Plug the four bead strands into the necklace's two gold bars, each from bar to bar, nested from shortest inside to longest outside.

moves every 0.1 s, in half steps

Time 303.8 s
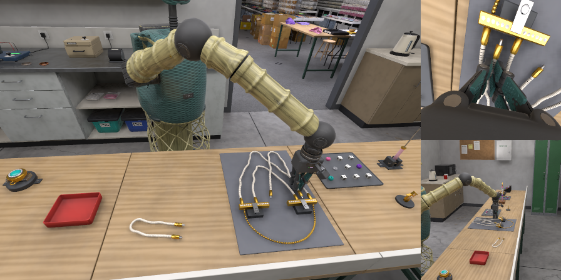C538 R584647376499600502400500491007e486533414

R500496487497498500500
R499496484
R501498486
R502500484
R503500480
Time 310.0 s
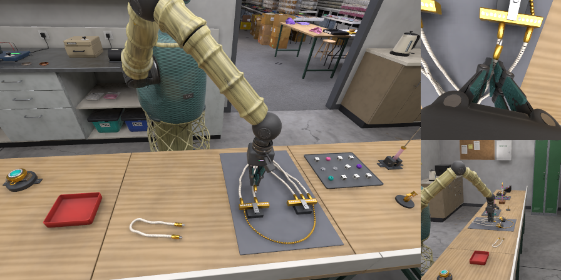C538 R541640375500600499400500503007e456506413

R453514492494472501500
R477528490498484503500
R493536487499494502500
R499528484
R501510483
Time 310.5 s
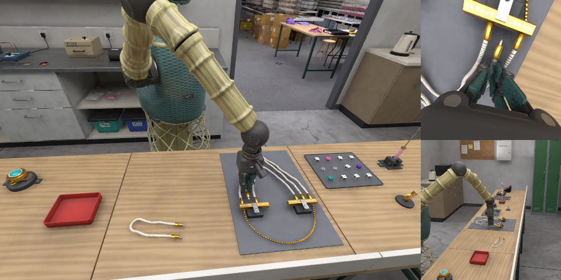C538 R535647372500600497401499489007e453508410

R500500487
hold
hold
hold
hold
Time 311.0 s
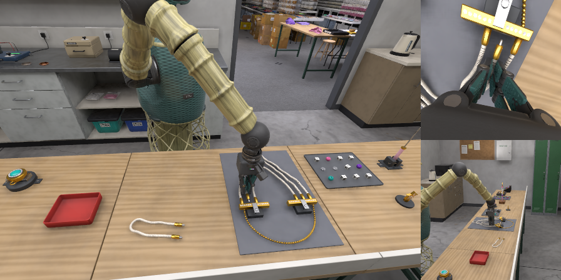C538 R534647370500600496401500490007e453508409

R501500496
R501502488500502500500
R502502484
R502502484
R502500481
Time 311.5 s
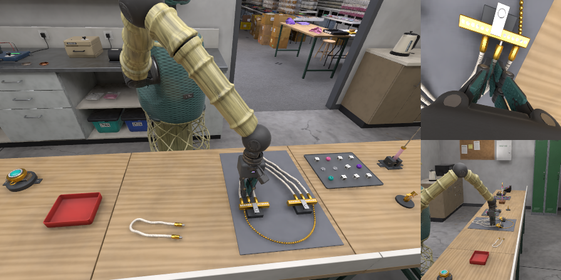C538 R535647367500600497400500491007e453510408

R501498478
R501500476
R502500471
R503500472
hold
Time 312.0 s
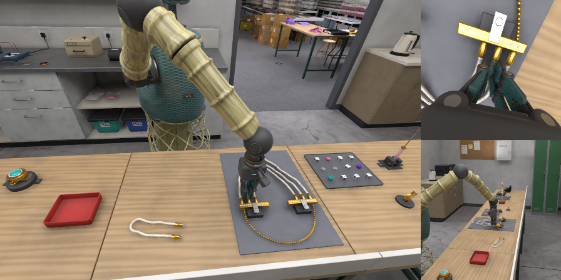C538 R535647365499600499400499491007e452513405

R502502484
R502502497
R500500503
R500500507
hold
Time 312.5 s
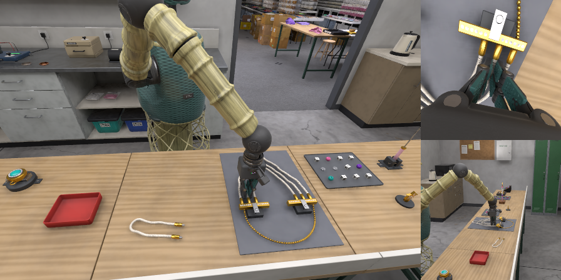C538 R535647366500600496400500491007e453511407

hold
hold
R500500503500500500510
R500498503500500500508
hold
R499494502
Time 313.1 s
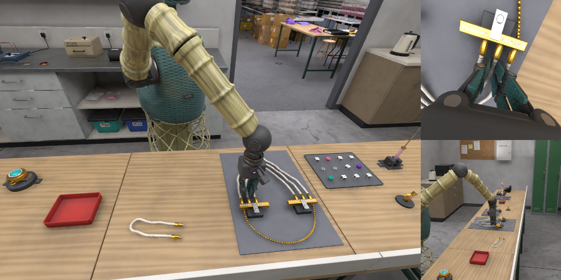C538 R535647366500600496400500491015e453510408

R499478502
R497460500502504501500
R491456498502516501500
R486466495500532500500
R474482491500554500500
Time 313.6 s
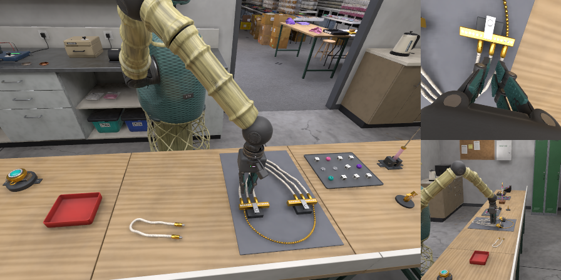C538 R533639365499600497400500503015e451505411

R467494487500572500507
R459496484500586500500
R458498483500592500500e527478538
R456498482500594500500e528480539
R455498483500596500506e528482536
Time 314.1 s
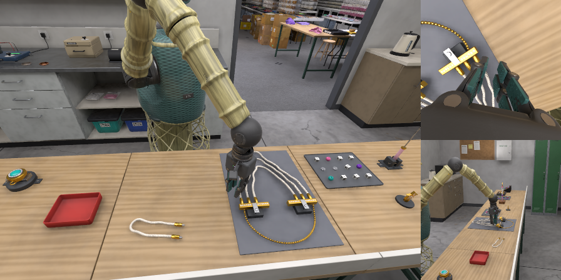C538 R523638361498600498432500573022e456499420

R455498483500596500500e526486532
R456498482498596499500e526488532
R458498483498594499500e529492532
R457498484500594500506
R455498483500594500500
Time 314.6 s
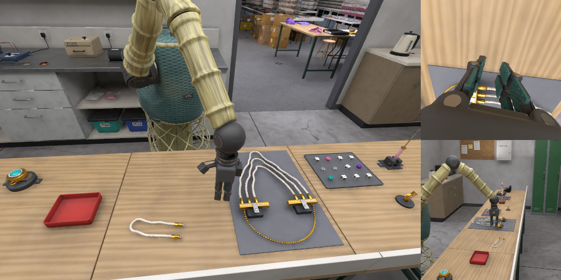C538 R511637357498600501515500599034e462496428

R456500482498594499500
R456498482497596500500
R457498484499596502506
R457498484499594502500
R455500483497594500500e542512524
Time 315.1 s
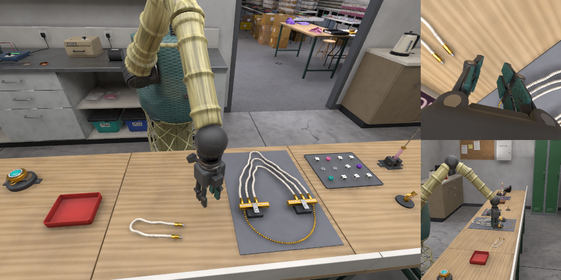C538 R499637352499600501587500550040e471497434

R456498482497594500500e543514523
R459498484497592500506e521508509
R459498484497590500500e509506502
R458500483497590500500e498504496
R458498483499590502500e499506494
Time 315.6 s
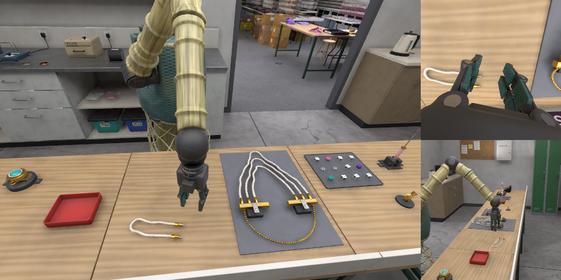C538 R487637347499600500594500466046e476499436

R459498484499590502506e502506494
R459498484497590500500e510510497
R458500486497590500503e506508495
R458500486499590502500e493502487
R459498484499588502500e470494477
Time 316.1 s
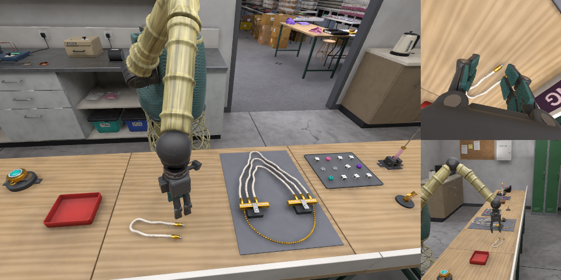C538 R476637343498600500537500407055e476501434

R461504482499576502500e459492471
R462514484499558502500e475502473
R467522487500536500500e494512478
R474526491500518500500e497514480
R482520494
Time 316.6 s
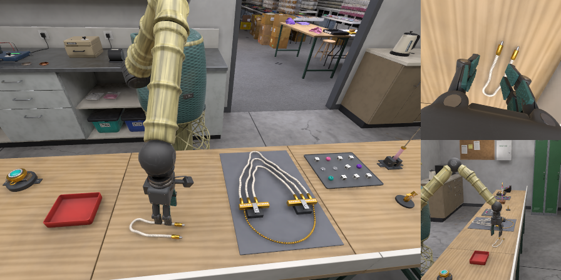C538 R467641339498600501490501400055e470502427

hold
hold
R502498501
hold
hold
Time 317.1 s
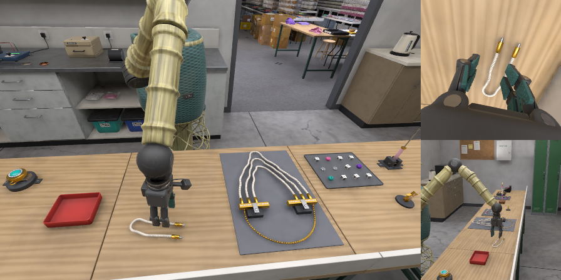C538 R466642338498600501490500400055e469502426

hold
hold
hold
R504512495500500500468
R506526492
R505536494
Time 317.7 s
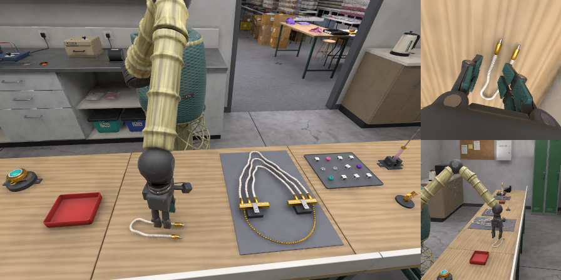C538 R466646337498600501490500400032e470504424

R501536498
R500530500
R500526500
R500516500
hold
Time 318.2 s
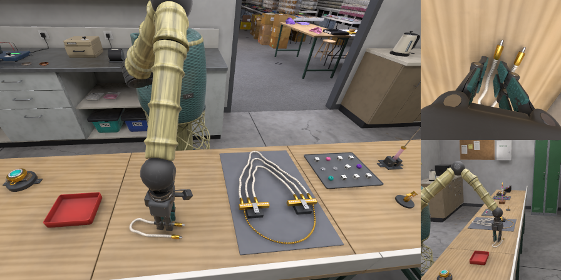C538 R467652337498600501490500400023e470508421

hold
hold
R500502500500500500490
R500502500500500500490
R500502500500500500490
R500500500499500502487
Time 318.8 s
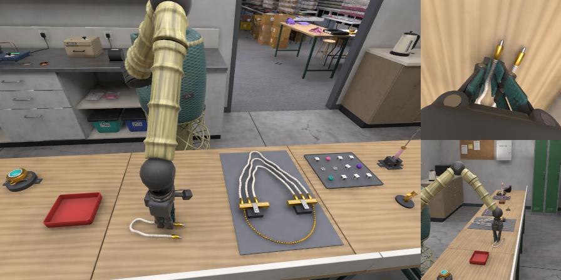C538 R466652337498600500490500400013e470508420

hold
hold
hold
hold
R497480498
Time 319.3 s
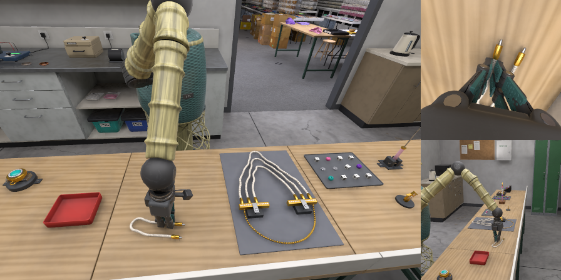C538 R466652337498600500490500400007e471508421

R492454494
R487422490501502498500
R483400487501500498500
R484384485501494498500
R488378486500486500500
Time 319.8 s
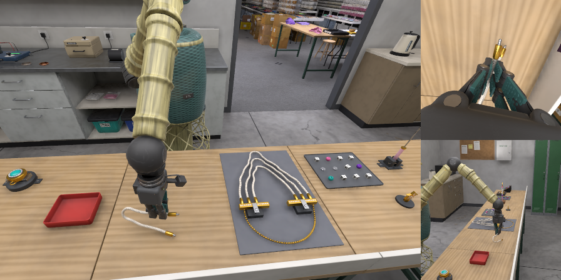C538 R463631334499600500492500400007e466498428

R500386493500474500500
R511400498501460498500
R526426509503446500500
R538452516503434500500
R552478524500422500500
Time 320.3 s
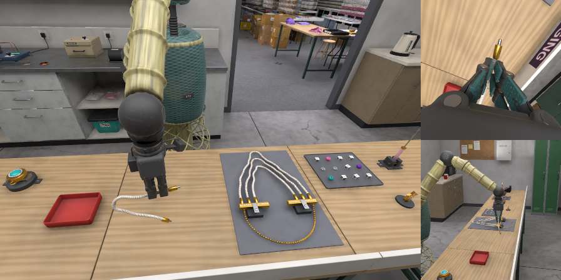C538 R467607335499600500533501406007e457487437

R559494528500416500500
R560500530501414498500
R560500530503414500500
R560500530503414500500
R563500530501412498500
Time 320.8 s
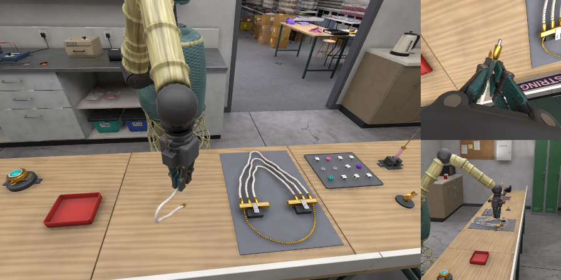C538 R483607343499600500591501459007e448483437

R563500530501414498500
R560500530501414498500
R560500530501414498500
R560498530501414498500
R561498532500414500500
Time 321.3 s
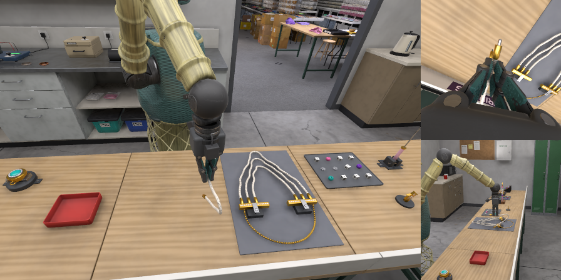C538 R500607351499600500592500538007e440483432

R561500532500414500500
R561502532503412500500
R560502530503412500500
R558500529501414498500
R560498530501414498500
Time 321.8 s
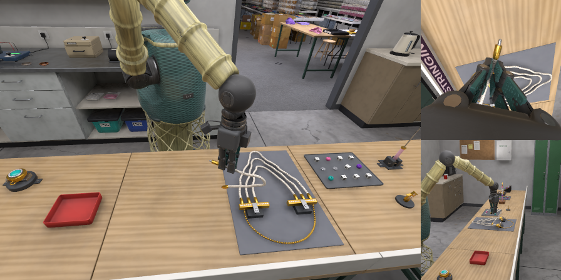C538 R516607359499600500535500594007e436487424

R561500532500414500500
R561500532500414500500
R561502532501414498500e496532459
R560500530501414498500e497536458
R558500529500414500500
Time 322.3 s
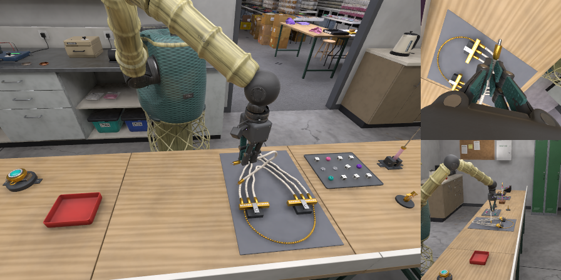C538 R532607368499600500456500590007e436495415

R561500532500412500500
R561500532502412501500
R561504532503414500500
R561518529501420498500
R562536527500428500500
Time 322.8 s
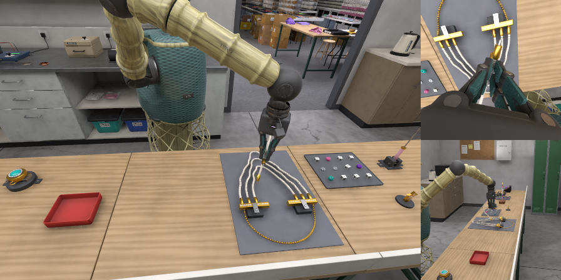C538 R548608376499600500405499531007e442505407

R563560526500440500500
R563582520501452498500e553566470
R555598514501468498500e555568474
R547604508501482498500e557566481
R544596501501492498500e555566484
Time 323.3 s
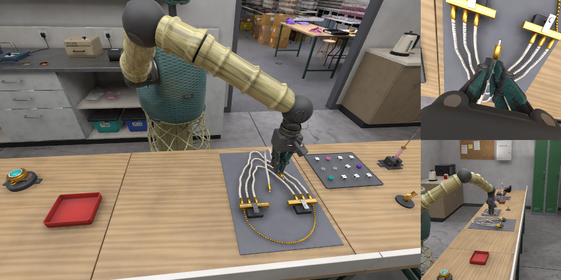C538 R564630380499600501400499492007e457522400

R540584490e547564485
R527566481503502500500
R517548475
R509526474
R506510479
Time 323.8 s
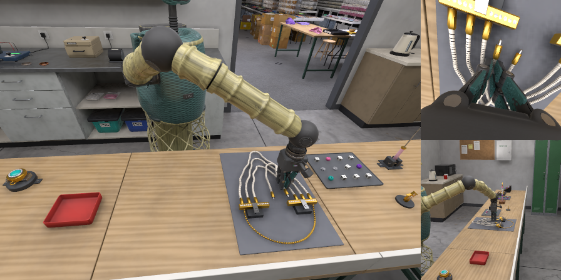C538 R571646376499600503400499491007e466536397

R500502487
R498500496
hold
hold
hold
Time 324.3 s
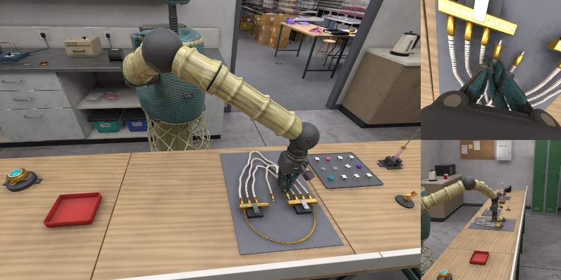C538 R571647374499600503400499491007e466537397

R500498493500502500500
R501496488500506500500
R501496486
R502498484
R502500481
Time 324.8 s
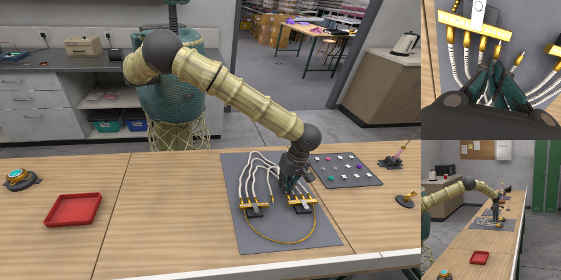C538 R571646371499600503400499494007e466538396

R502500481
R503500477
R503500470
R501500468
R501500473
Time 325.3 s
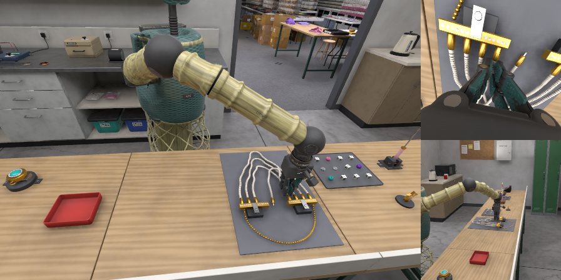C538 R572646369498600506400499494007e467541395

R498500483
R496500495
R496500502
R498500506
R499500504
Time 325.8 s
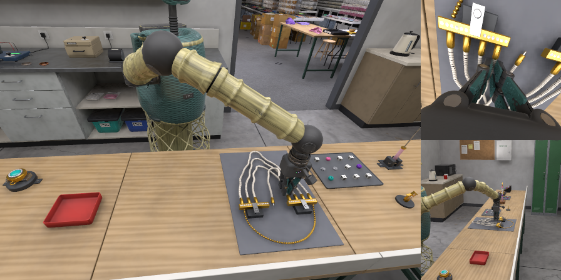C538 R572646370500600503400500494007e466538396

R499500502
hold
hold
R499498502500500500510
R499498502500500500507
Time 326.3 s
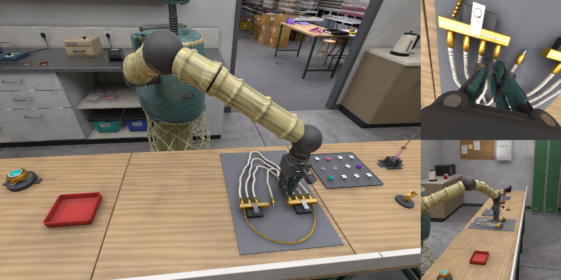C538 R571646370500600503400500494018e466538396

hold
R502496501
R502482501
R499466502
R487460500500506500500
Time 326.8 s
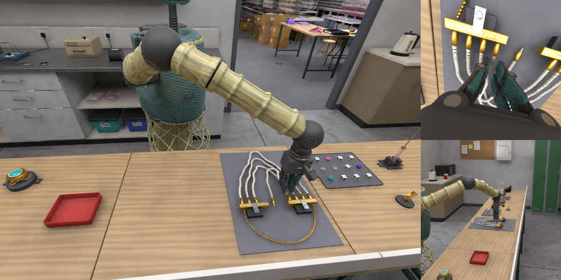C538 R571641370500600503400500494014e465536397

R474466501500512500509
R458484503500518500500e462468497
R449500504498522499500e459470494
R456514504499516502500e471482495
R475518503499508502500
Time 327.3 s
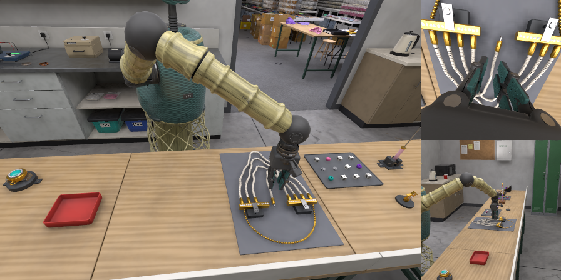C538 R561640371500600502400500509023e457528397

R492514501
R497504500
hold
hold
hold
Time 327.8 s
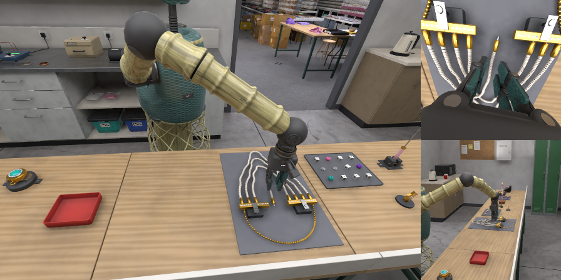C538 R560641371500600501400499510023e456528396

R500512497500494500500
R498522493500488500500
R498532493
R500536497
R499534502500498500500
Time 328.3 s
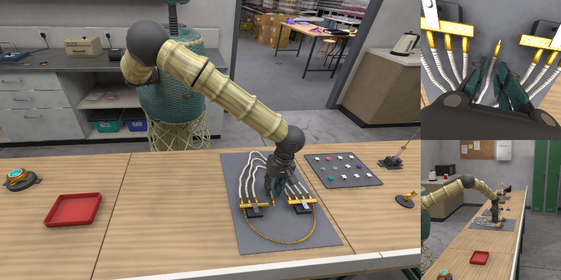C538 R560648370499600502400499504023e457532395

R499528502
R498514499
hold
R500502500
R500502500500500500476
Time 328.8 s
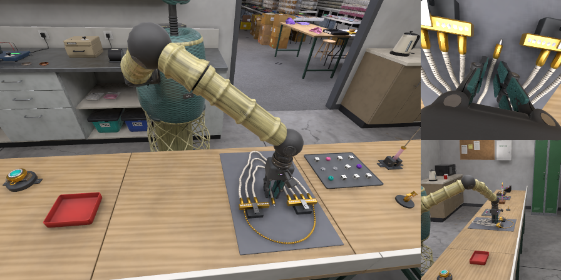C538 R559651370500600501400500504023e458533394

hold
hold
hold
hold
hold
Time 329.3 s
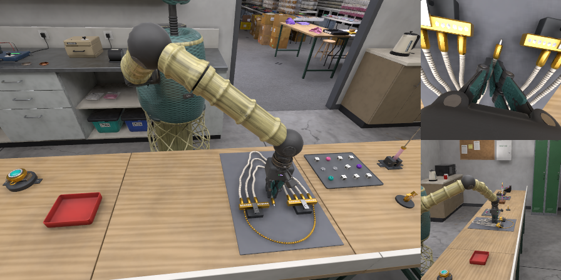C538 R559651370500600501400500504007e458534394

R499488512
R496478525
R484472531500496500500
R468474529500492500500
R453482515500486500500
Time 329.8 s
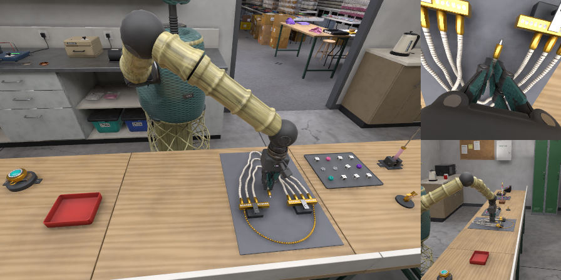C538 R555645375500600501400500500007e454527396

R448494503500482500500e451488488
R460504492500486500500e464500485
R478508486500492503500e481508488
R493506482
R501504483
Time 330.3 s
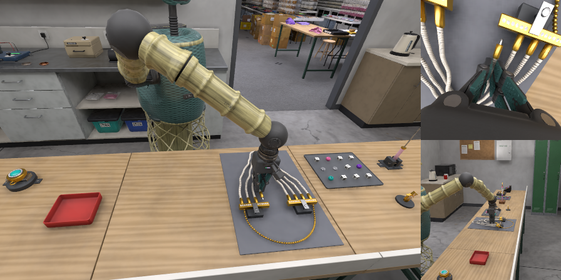C538 R547646372499600501400499491007e447527393

R501500488
hold
hold
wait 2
R498500496496498499500
R499500492494498498500
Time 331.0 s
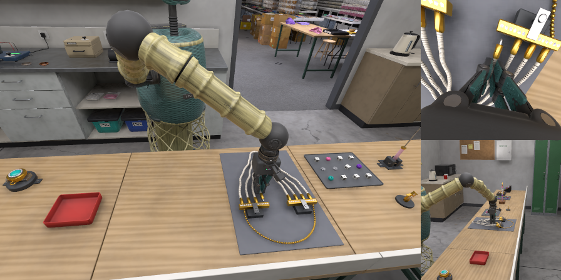C538 R547647371499600500400499491007e447527393

R500498487
R502498484
R502500481
R502500481
R503500477
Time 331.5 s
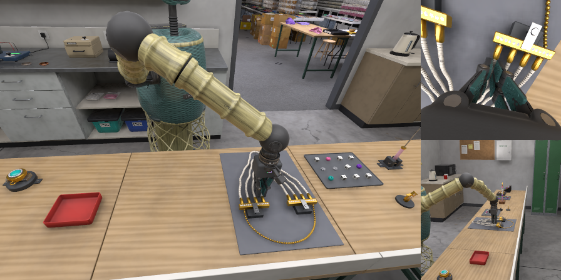C538 R548646367500600499400500490007e447528392

R502500471
R502500471
R501500476
R500500487
R497500498
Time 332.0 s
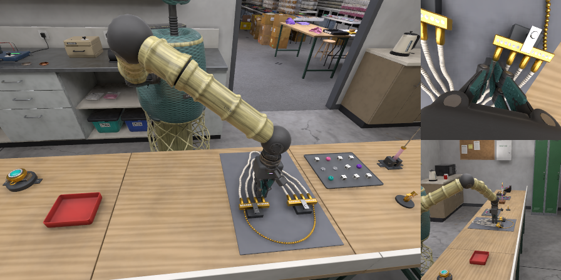C538 R548646367499600500400499490007e447529392

R498500506
R500500507
R499500504
hold
hold
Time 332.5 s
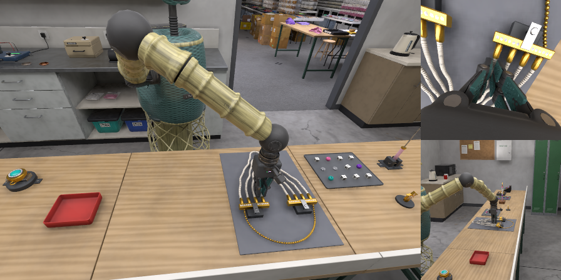C538 R548646367500600498400500490007e447527393

R500500503500500500510
R500498503500500500508
hold
R499494502
R499480502
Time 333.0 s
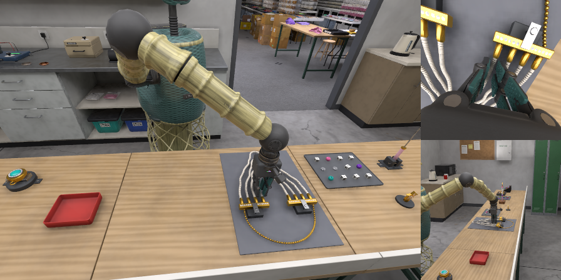C538 R548646368500600498400500490015e447527393

R499458504500500500512
R499432514
R499414527499502502522e477456520
R498412536e475452523
R495420539502500501511e478454526
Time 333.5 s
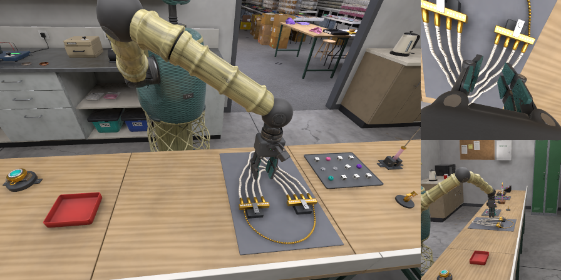C538 R547626374500600497400500491047e442517398

R497442533e484464521
R499462522e490478513
R501482508
R500496503500500500500
hold
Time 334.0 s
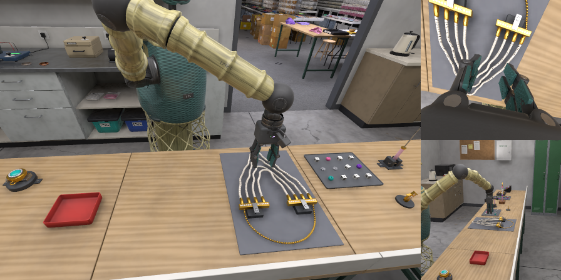C538 R547619378500600498400500491050e439511401

hold
hold
hold
hold
hold
